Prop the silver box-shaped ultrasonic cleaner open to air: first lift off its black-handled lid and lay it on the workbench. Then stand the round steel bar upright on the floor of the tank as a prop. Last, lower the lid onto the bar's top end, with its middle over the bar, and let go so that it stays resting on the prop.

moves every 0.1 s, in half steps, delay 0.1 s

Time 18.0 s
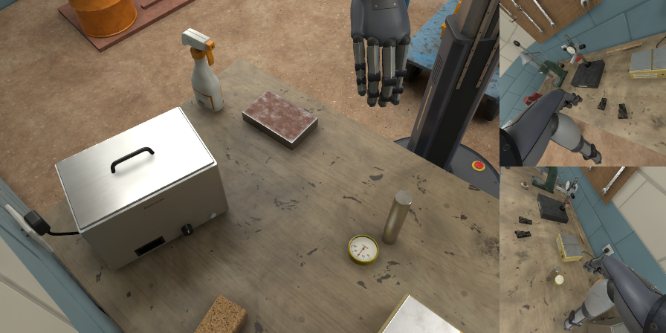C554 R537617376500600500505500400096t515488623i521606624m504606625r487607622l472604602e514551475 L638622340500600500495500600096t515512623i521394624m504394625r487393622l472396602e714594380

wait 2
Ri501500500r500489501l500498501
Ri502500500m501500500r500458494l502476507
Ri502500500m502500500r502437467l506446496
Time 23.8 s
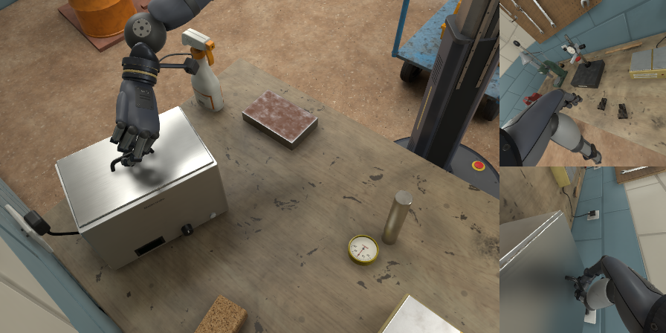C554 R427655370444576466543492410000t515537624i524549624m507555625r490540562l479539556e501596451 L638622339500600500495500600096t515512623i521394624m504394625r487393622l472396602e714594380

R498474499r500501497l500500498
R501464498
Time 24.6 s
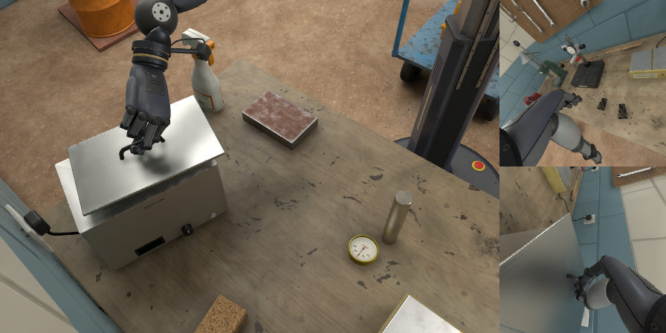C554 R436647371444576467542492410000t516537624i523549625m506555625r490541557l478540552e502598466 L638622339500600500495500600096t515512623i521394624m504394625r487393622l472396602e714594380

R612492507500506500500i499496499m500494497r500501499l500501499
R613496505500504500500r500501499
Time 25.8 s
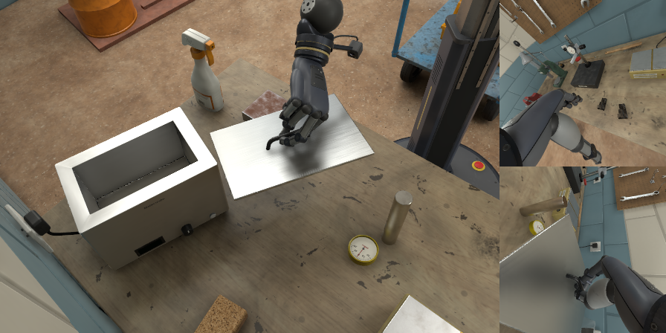C554 R503657376441576474532492406000t516537624i523549625m506554625r490543556l478542551e509606487 L638622339500600500495500600096t515512623i521394624m504394625r487393622l472396602e714594380

R544594502500504500500
R523586503501504498500e483496456
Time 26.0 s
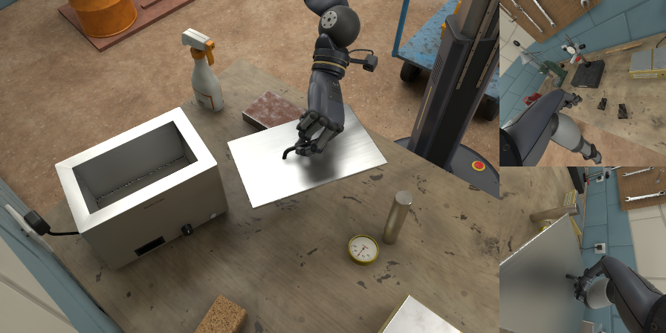C554 R508664376440576474531492405000t516537624i523549625m506554625r490543556l478542551e509609486 L638622339500600500495500600096t515512623i521394624m504394625r487393622l472396602e714594380

R509568502501504498500e460432425
R506556502e458414401
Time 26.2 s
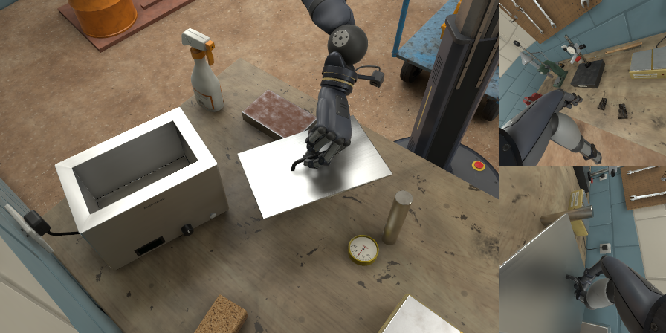C554 R511674376440576475529492405000t516537624i524549625m506554625r490543556l478542551e508611482 L638622340500600500495500600096t515512623i521394624m504394625r487393622l472396602e714594380

R508552499e471436401
R506558499500502500500e482456391
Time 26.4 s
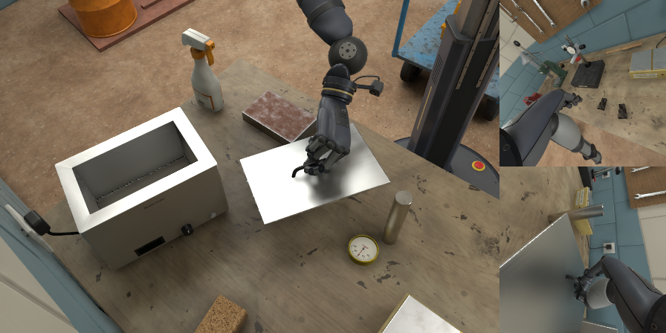C554 R511682376440576476528492404000t516537624i524549625m506554625r490543556l478542551e502599467 L638622339500600500495500600096t515512623i521394624m504394625r487393622l472396602e714594380

R503570500500504500500e491472376
R503568500e501492389
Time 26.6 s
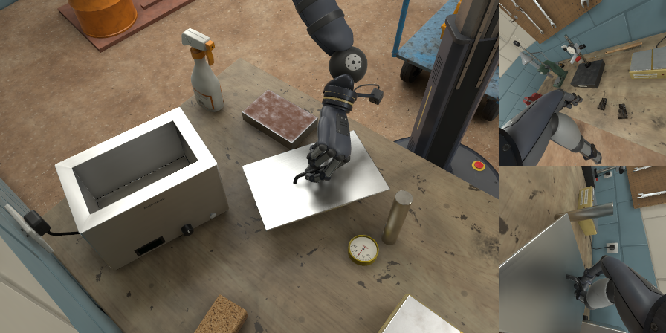C554 R512686376439576476528493404000t516537624i524549625m506554625r490543556l478542551e501596461 L638622339500600500495500600096t515512623i521394624m504394625r487393622l472396602e714594380

R501552498498502499500e506502421
R502536501e509510453
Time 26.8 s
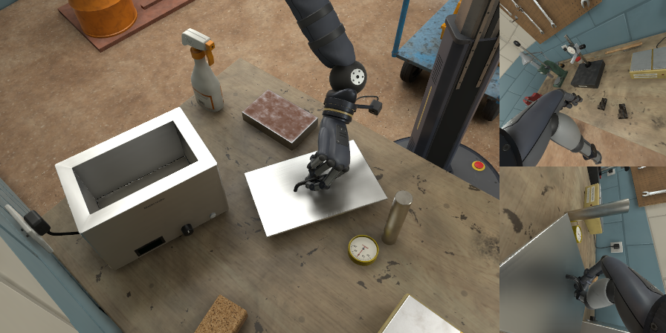C554 R512694376439576477527492404000t516537624i524549625m506554625r490543556l478542551e501595449 L638622339500600500495500600096t515512623i521394624m504394625r487393622l472396602e714594380

R502524501
R502514504
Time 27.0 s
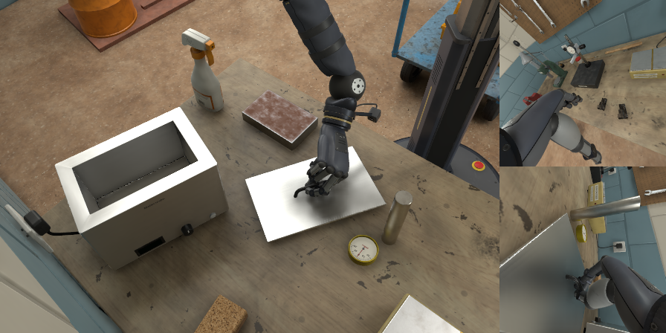C554 R512698376439576476527492404000t516537624i524549625m506554625r490543556l478542551e502596443 L638622339500600500495500600096t515512623i521394624m504394625r487393622l472396602e714594380

hold
hold
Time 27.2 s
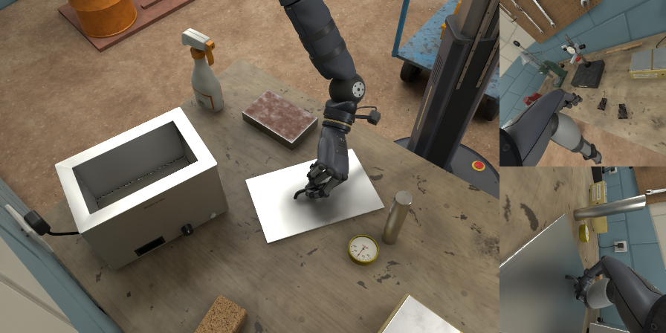C554 R512700376439576476527492404000t516537624i524549625m506554625r490543556l478542551e503597441 L638622339500600500495500600096t515512623i521394624m504394625r487393622l472396602e714594380

R500500500
Rt498510496i499499499
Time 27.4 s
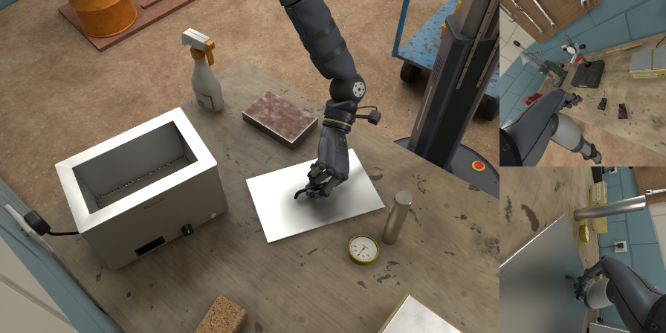C554 R512700376439576477527492404000t515537624i523549625m506554625r490543556l478542551e502597441 L638622339500600500495500600096t515512623i521394624m504394625r487393622l472396602e714594380

Rt499505499i500499500m500497499
Rt501500500i501500500m500501500
Rt500498500i500502500m500502500
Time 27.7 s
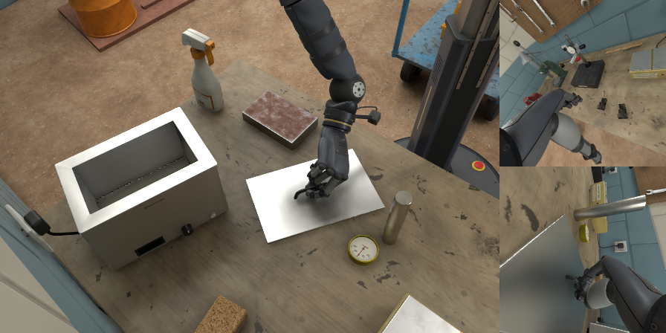C554 R512700376439576477527492404000t515536625i524549625m507555625r490543556l478542551e502597441 L638622339500600500495500600096t515512623i521394624m504394625r487393622l472396602e714594380

Rt500498500i500504500m500503500
Rt500498499i500505500m500504500
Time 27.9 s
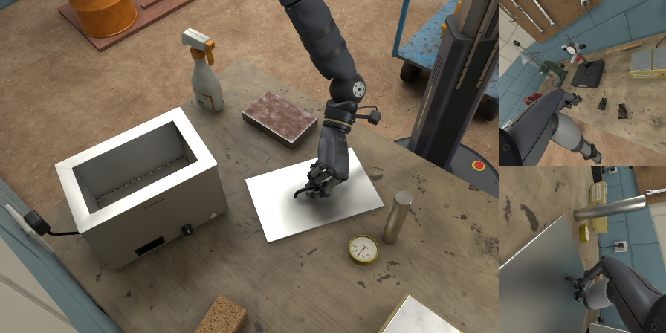C554 R512700376439576477527492404004t516533625i523549625m506556625r490543556l478542551e502597441 L638622339500600500495500600096t515512623i521394624m504394625r487393622l472396602e714594380

Rt500493499i502516500m500508500r500499502l500499502
Rt500492499i501520499m500508500r500499504l500499503
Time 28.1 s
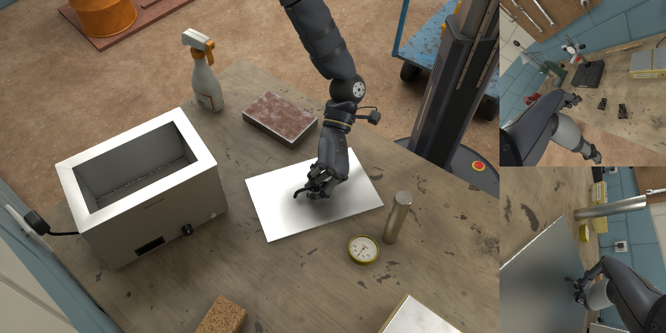C554 R512700376439576477527492404007t515532624i523550626m506558625r490543556l478542551e503597441 L638622339500600500495500600096t515512623i521394624m504394625r487393622l472396602e714594380

Rt500495500i501520497r500497505l501498506
R500502500t499500500i500510498r500499506l500499504
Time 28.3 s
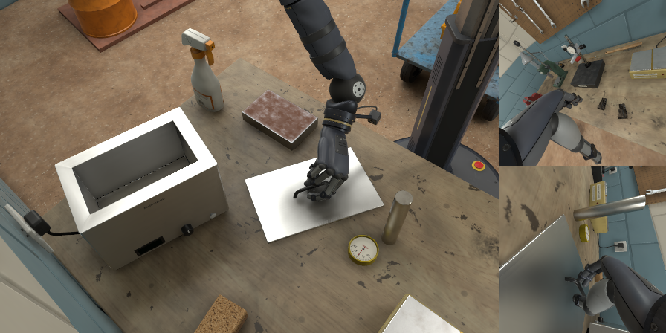C554 R512700376439576477527492404024t515526624i524567624m507565625r490541560l478540554e502597441 L638622340500600500495500600096t515512623i521394624m504394625r487393622l472396602e714594380

Rt500502500i500500501l500500503
R506492502i500496502r500501503l500500502
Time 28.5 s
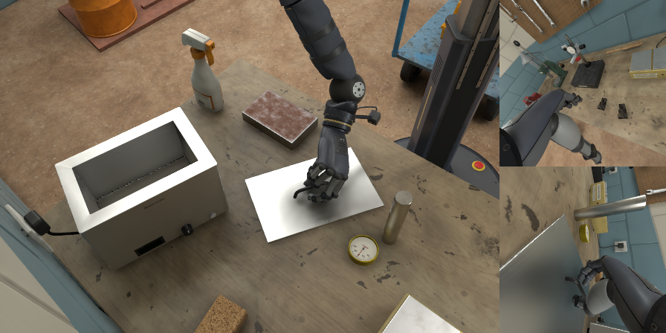C554 R512700376439576477527492404026t515527624i524570623m507565625r490540562l478540557e503597441 L638622339500600500495500600096t515512623i521394624m504394625r487393622l472396602e714594380

R515480507t500498500i500499501m500503500r500500502
R519466508501500498500t500489500i500509500m500512500r500500502
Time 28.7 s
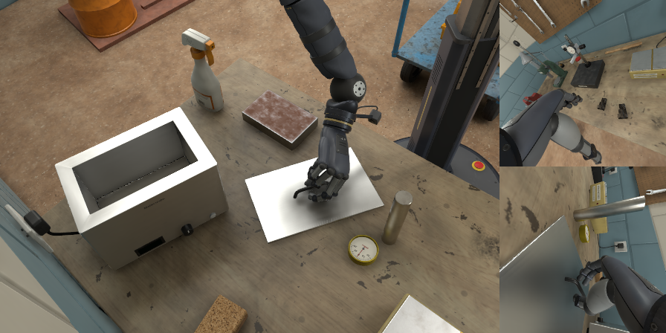C554 R513699376439576477527492404023t515528624i524567625m507566625r490541564l478540558e502597441 L638622339500600500495500600096t515512623i521394624m504394625r487393622l472396602e714594380

R518454506501502496500t500487500i500512500m500513500l501500501
R512438504501502493500e493484571
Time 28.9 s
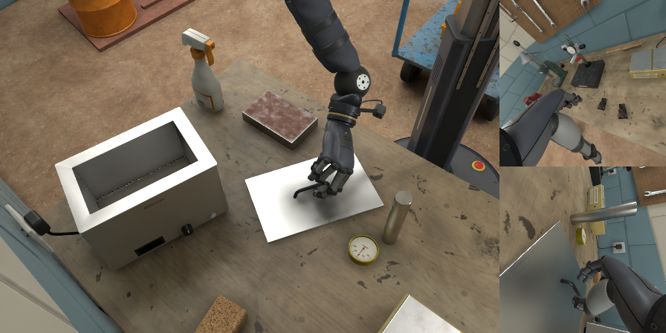C554 R516694378440577478526492404041t515519624i524575625m507575625r490540565l478540558e501595448 L638622339500600500495500600096t515512623i521394624m504394625r487393622l472396602e714594380

R506424499500500490500e496474579 Le501498498
R513418490501500488500l500499501e499474566 Le501498498
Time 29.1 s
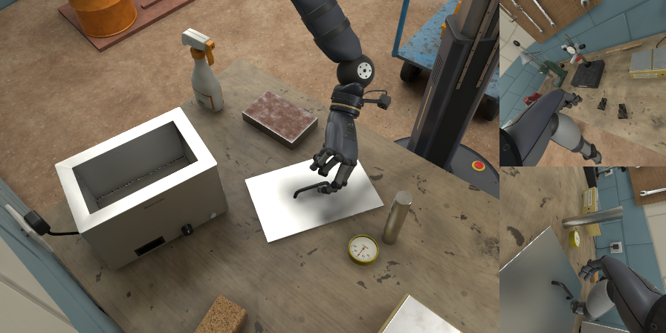C554 R516688378442579478525491404048t515515624i524578625m507579625r490541566l479540559e501594452 L638622339500600500495500600096t515512623i521394624m504394625r487393622l472396602e714594380

R530418475501500488500
R547424460501500486500
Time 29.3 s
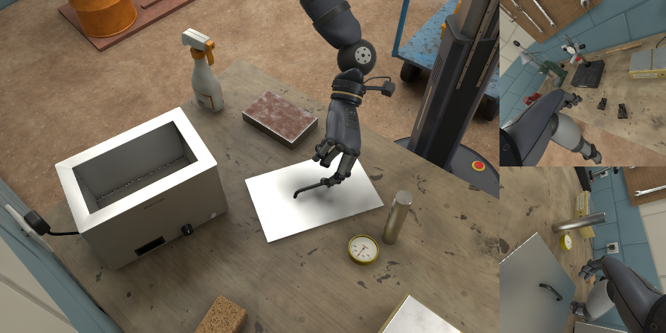C554 R518680376446581478525491404049t515515624i524579625m507579625r490541566l479539559e501591459 L638622340500600500495500600096t515512623i521394624m504394625r487393622l472396602e714594380

R554430451501502483500
R559438447502502481500
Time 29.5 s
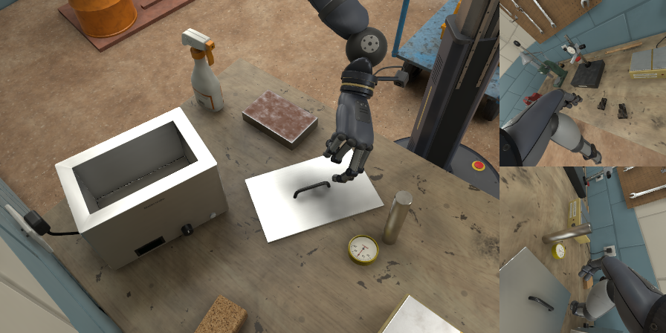C554 R524672372450584479524490404049t515514624i524579625m507579625r490541566l479539560e501591461 L638622340500600500495500600096t515512623i521394624m504394625r487393622l472396602e714594380

R563442446502502481500
R566444445501502483500
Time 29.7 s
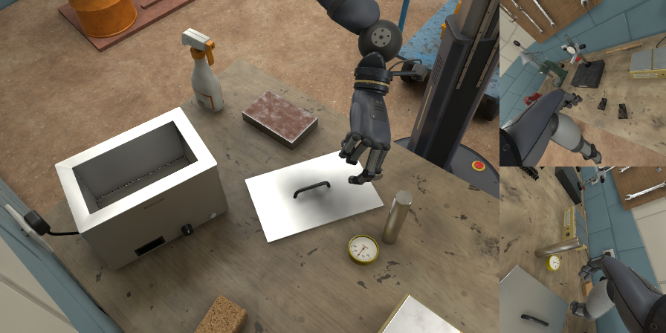C554 R530666366456588480523489403049t515514624i524579625m507579625r490541566l479539560e501591459 L638622339500600500495500600096t515512623i521394624m504394625r487393622l472396602e714594380

R566448445501502483500
R562454447501500483500
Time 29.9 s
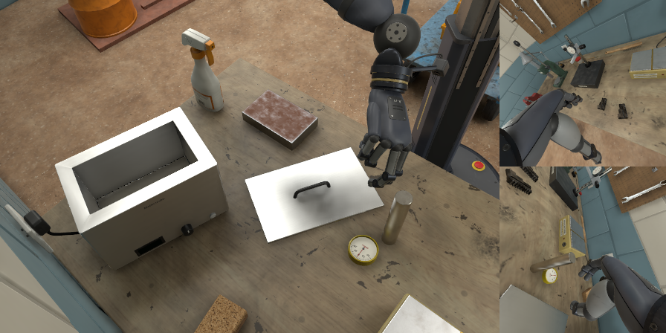C554 R537660360461590480521488403049t515514624i524579625m507579625r490541566l479539560e501592453 L638622339500600500495500600096t515512623i521394624m504394625r487393622l472396602e714594380

R557462451502500484500
R544476464501502488500
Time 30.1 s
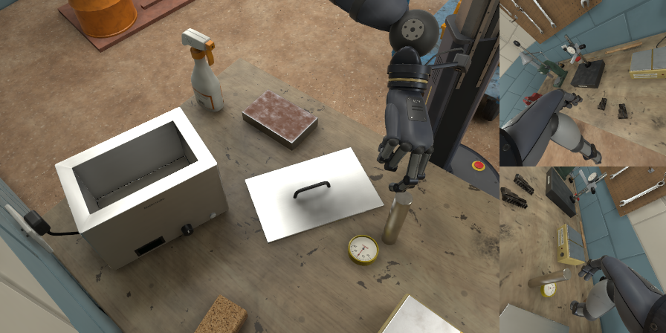C554 R544655355467593481521487403049t515514624i524579625m507579625r490541566l479539560e501592447 L638622339500600500495500600096t515512623i521394624m504394625r487393622l472396602e714594380

R529492477501502493500
R514500488
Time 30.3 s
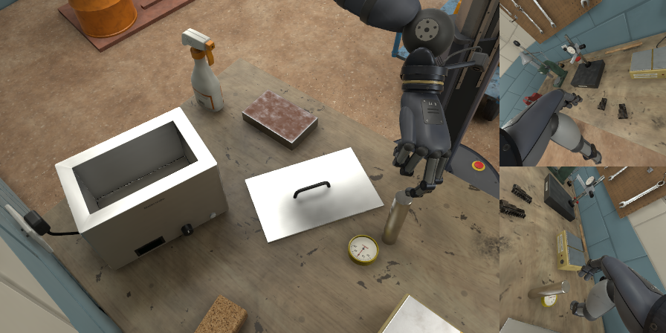C554 R549653351471594482519487403049t515514624i524579625m507579625r490541566l479539560e502592441 L638622339500600500495500600096t515512623i521394624m504394625r487393622l472396602e714594380

R505502497
hold
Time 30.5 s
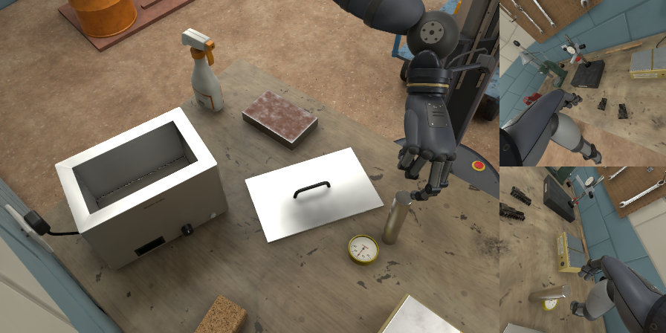C554 R550654350471594482519487403049t515514624i524579625m507579625r490541566l479539560e503593438 L638622339500600500495500600096t515512623i521394624m504394625r487393622l472396602e714594380

R500500500
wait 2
R500502500
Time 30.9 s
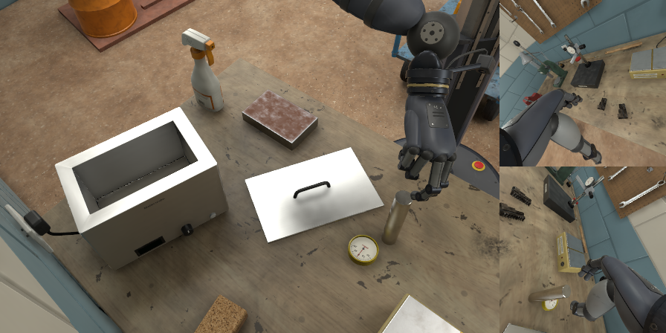C554 R550654350471594482519487403049t515514624i524579625m507579625r490541566l479539560e503593438 L638622339500600500495500600096t515512623i521394624m504394625r487393622l472396602e714594380

R498512499
R495526496
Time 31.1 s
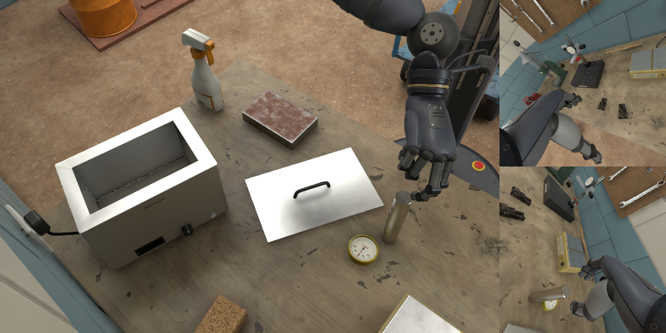C554 R550654350471594482519487403049t515514624i524579625m507579625r490541566l479539560e503593438 L638622339500600500495500600096t515512623i521394624m504394625r487393622l472396602e714594380

R494542495
R495556496
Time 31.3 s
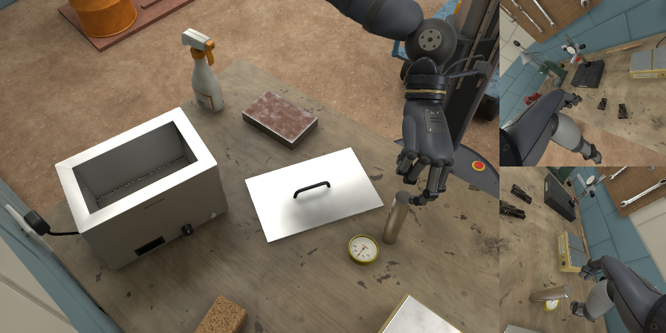C554 R549659349471594482519487403049t515514624i524579625m507579625r490541566l479539560e503594437 L638622340500600500495500600096t515512623i521394624m504394625r487393622l472396602e714594380

R497556498
R498548499
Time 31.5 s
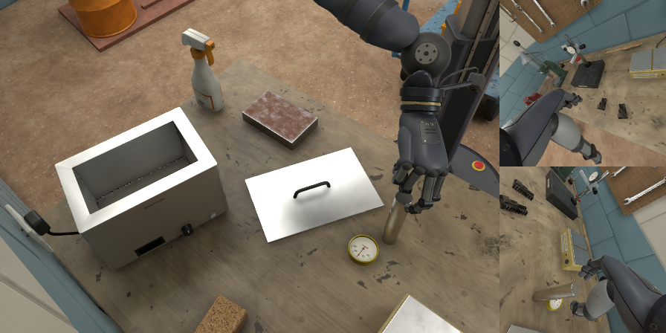C554 R549664349471594482519487403049t515514624i524579625m507579625r490541566l479539560e503594436 L638622339500600500495500600096t515512623i521394624m504394625r487393622l472396602e714594380

R500534500
R502524501
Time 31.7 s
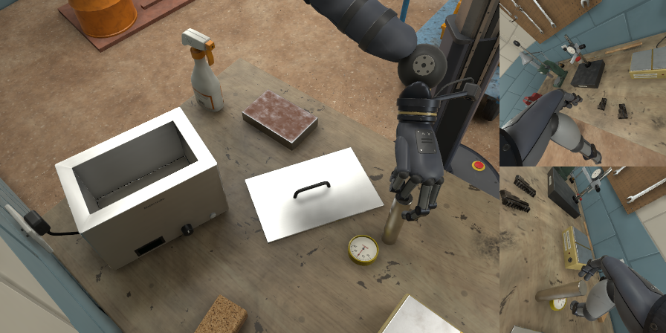C554 R548668349471594482519487403049t515514624i524579625m507579625r490541566l479539560e504596435 L638622339500600500495500600096t515512623i521394624m504394625r487393622l472396602e714594380

R502512501
hold
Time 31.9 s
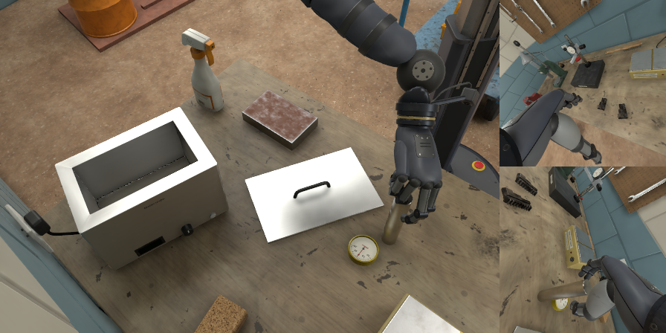C554 R549671349471594482519487403049t515514624i524579625m507579625r490541566l479539560e504596434 L638622339500600500495500600096t515512623i521394624m504394625r487393622l472396602e714594380

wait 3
Rt500505500i500496500m500496500
Ri500495500m500495500
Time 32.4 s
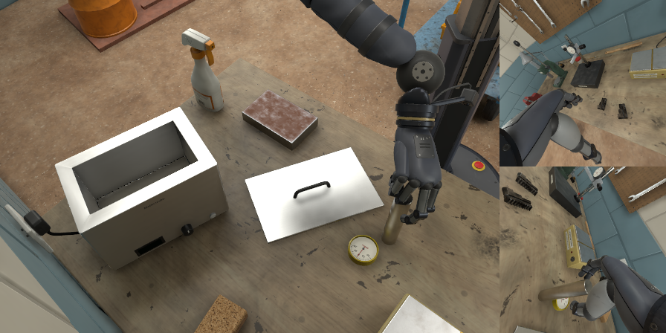C554 R549671349471594482519487403047t515515624i524578625m507578625r490541566l479539560e504596433 L638622339500600500495500600096t515512623i521394624m504394625r487393622l472396602e714594380

Rt500505500m500495500
Rt500504500i500495500m500495500
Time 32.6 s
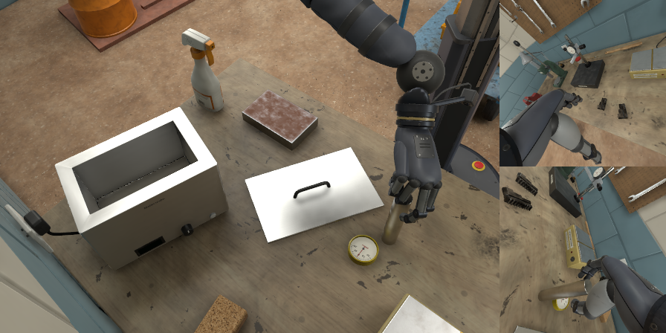C554 R549671349471594482519487403041t515518624i524575625m507575625r490541566l479539560e504596433 L638622339500600500495500600096t515512623i521394624m504394625r487393622l472396602e714594380

Ri500495500m500495500
Rt500503500m500495500
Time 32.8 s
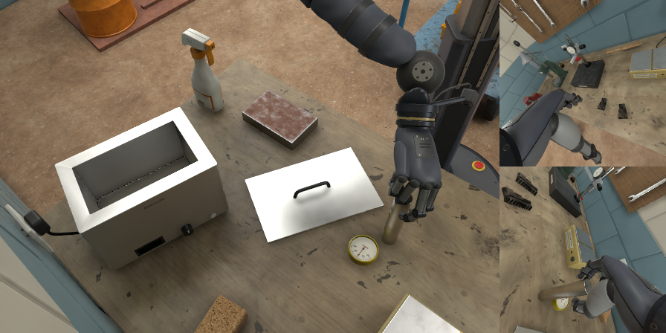C554 R549671349471594482519487403036t515521624i524572625m507572625r490541566l479539560e504596433 L638622339500600500495500600096t515512623i521394624m504394625r487393622l472396602e714594380

Rt500503500i500496500m500495500
Rt500503500i500496500m500495500
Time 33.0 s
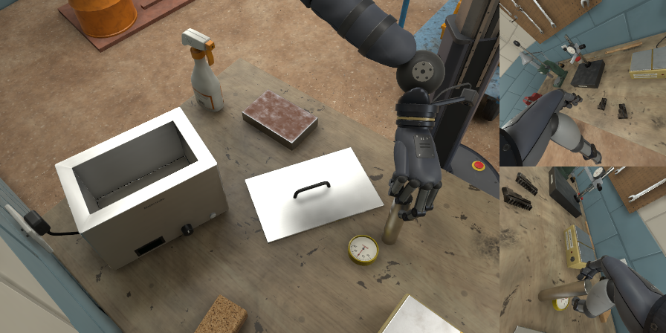C554 R549671349471594482519487403032t515522624i524570625m507569625r490541566l479539560e504596433 L638622339500600500495500600096t515512623i521394624m504394625r487393622l472396602e714594380

Rt500503500i500496500m500495500
Rt500503500i500495500m500501500
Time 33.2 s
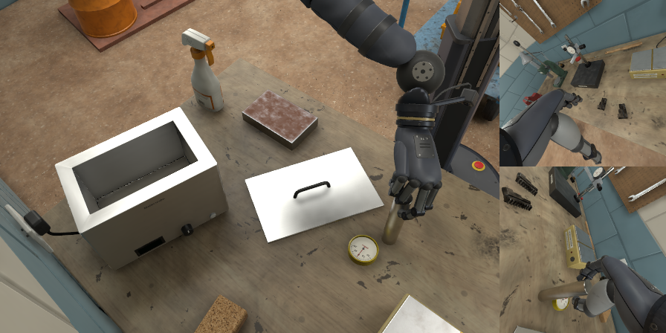C554 R549671349471594482519487403028t515524624i524567625m507567625r490541566l479539560e504596433 L638622339500600500495500600096t515512623i521394624m504394625r487393622l472396602e714594380

Rt500504500i500495500
Rt500504499i499498499m500496498
Rt501516496i498492497m499489497r500500498l501501498
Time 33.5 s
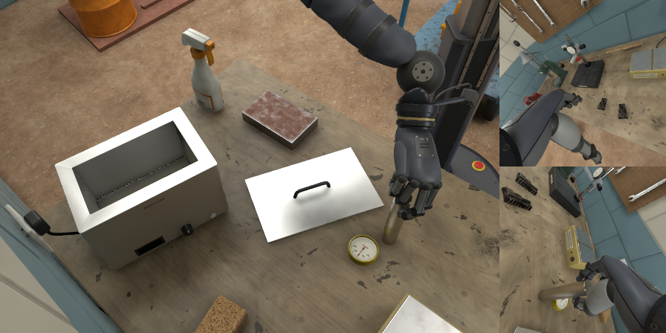C554 R549671349471594482519487403026t515525624i525565626m507568625r490541566l479539560e504596433 L638622339500600500495500600096t515512623i521394624m504394625r487393622l472396602e714594380

Rt502517495i498491497m499489497r500500497
Rt502521494i498490497m499490497l501500497
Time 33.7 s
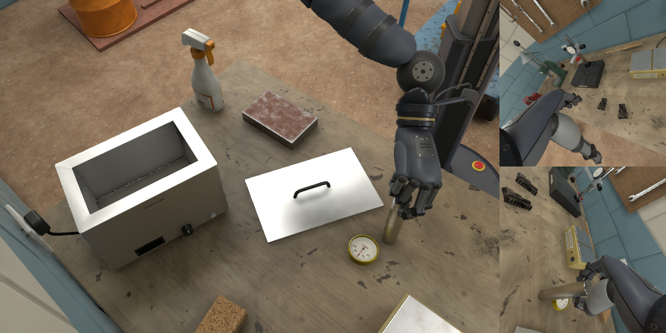C554 R549671349471594482519487403024t515526624i524565625m506565625r490541565l479539559e504596433 L638622339500600500495500600096t515512623i521394624m504394625r487393622l472396602e714594380

Rt502522493i498489497m500489496r500500497l500500497
Rt502523492i498487496m500488495r500500497
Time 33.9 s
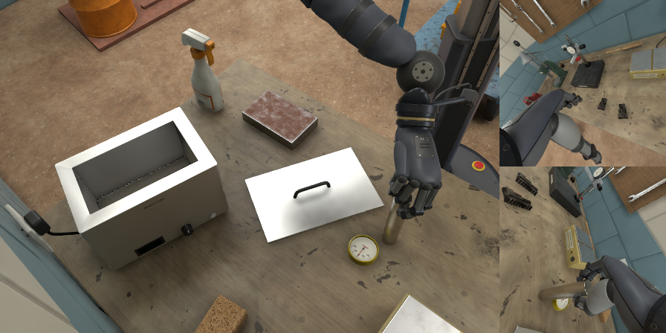C554 R549671349471594482519487403023t515527624i523565625m506565625r490540563l479539557e504596433 L638622339500600500495500600096t515512623i521394624m504394625r487393622l472396602e714594380

Rt502523492r500500497l500500498
Rt502524492m500487495r500500497l501501498
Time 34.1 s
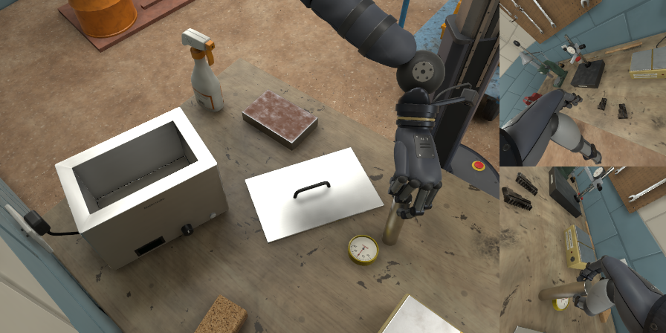C554 R549671349471594482519487403022t516528624i523565625m506565625r490540560l479540555e504596433 L638622339500600500495500600096t515512623i521394624m504394625r487393622l472396602e714594380

Ri498486496l501501498
Rt502525492r500501497l500501498
R499498502t502526491i498485495m499486494l500500498
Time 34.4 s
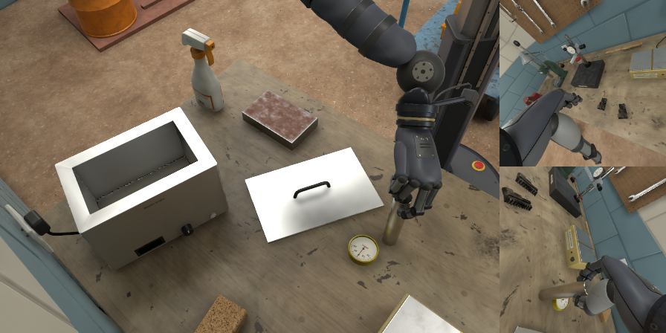C554 R549671349471594482519487403022t516527624i523565625m506565625r491540559l479540553e504596433 L638622339500600500495500600096t515512623i521394624m504394625r487393622l472396602e714594380

R499486502t502527490l500501498
R500468500r499501499l500501499
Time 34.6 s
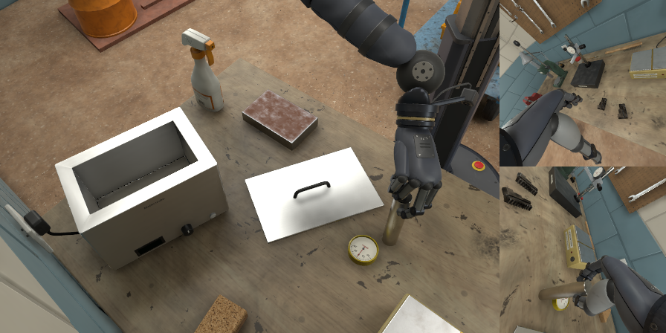C554 R549671349471594482519487403022t516527624i524564625m506565625r491541557l479541552e504596434 L638622339500600500495500600096t515512623i521394624m504394625r487393622l472396602e714594380

R501442498498502499500t501530489i498484495m500485494
R503422500498506499500t502531487i498483494m500484493r499501499
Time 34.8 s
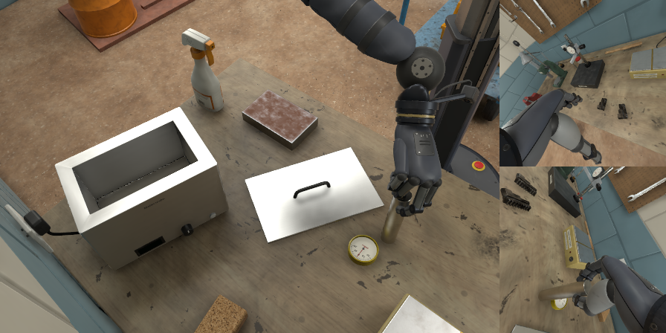C554 R548666349472594482518487403022t516527624i524564625m506564625r490542557l479542551e504595435 L637622339500600500495500600096t515512623i521394624m504394625r487393622l472396602e714594380

R500408503t502532487r500501499
R492410507499506502500i497484494
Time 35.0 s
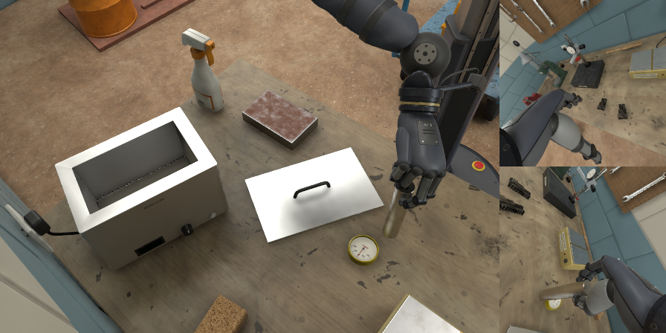C554 R548657349472594483516487402022t516527624i525564625m507564625r490542556l478542551e503594437 L638622339500600500495500600096t515512623i521394624m504394625r487393622l472396602e714594380

R464416510499508502500
R437426512500508500500
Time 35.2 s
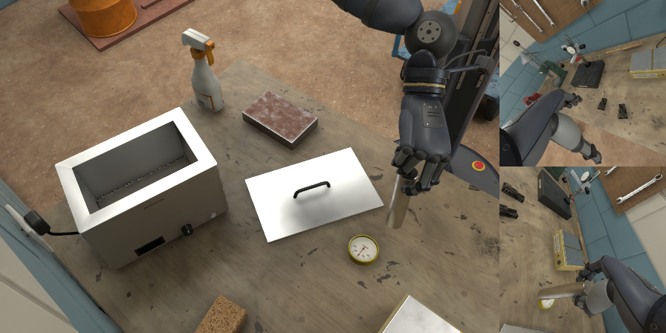C554 R547651349471594483514487402022t516527624i524564625m507564625r490543556l478542551e503593439 L638622339500600500495500600096t515512623i521394624m504394625r487393622l472396602e714594380

R416432515500510500500
R407442518500512500500e495498567
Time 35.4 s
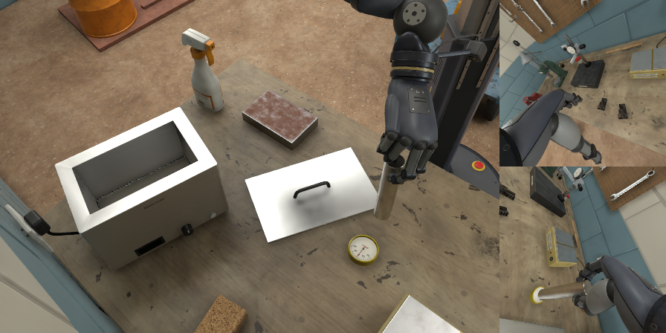C554 R539643350471594484511487401022t516527624i524564625m507564625r490543556l478542551e502591445 L638622339500600500495500600096t515512623i521394624m504394625r487393622l472396602e714594380

R403450520500512500500e498504564
R401454519500512500500e500504558
